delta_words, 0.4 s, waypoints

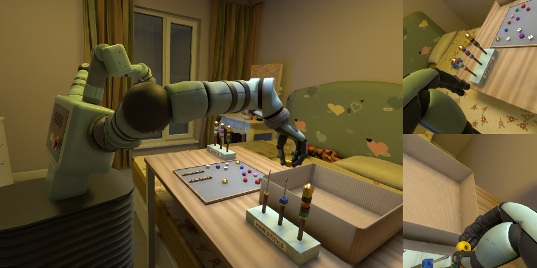R 246 197 547, 0 100 0, 100 0 -3, 12, tips 12 26 105, 18 50 106, 3 50 105. L -238 131 1264, 0 100 0, -100 0 -4, 81, tips 13 10 103, 18 -89 104, 3 -90 105. Base. Camera 1209, 1 23 97, 100 -5 0

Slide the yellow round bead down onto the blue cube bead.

R right 1 down 2 near 6 tipaway 0 close 12t501513496i500491497m500496498 L down 1 tipaway 0 B500500500
